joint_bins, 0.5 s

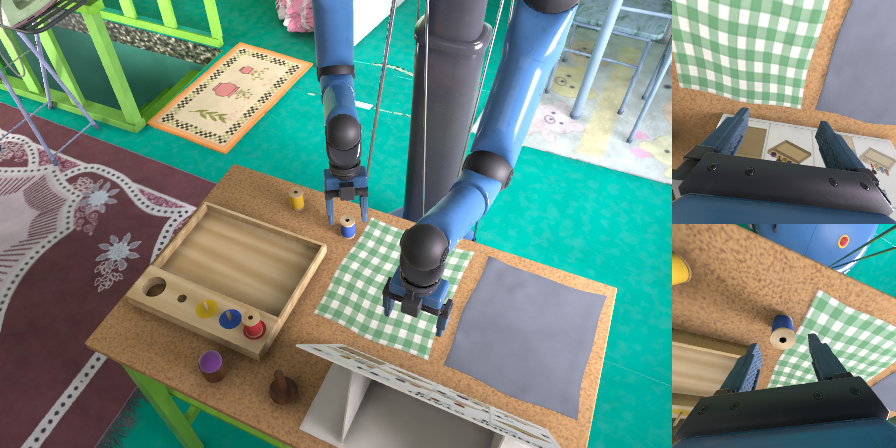R joints -29 -18 127 0 -98 -1, 325 -78 70, 17 10 -98, -51 86 0, 66. L joints -6 20 94 0 -114 6, 540 167 117, 0 0 -100, 0 100 0, 94. Torso joints 672. Base. Camera 1080 304 1056, -56 -31 -77, -44 90 -4

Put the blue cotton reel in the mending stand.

129 124 106 129 155 129 159 128 128 128 128 128 128 255 128 128 128 128
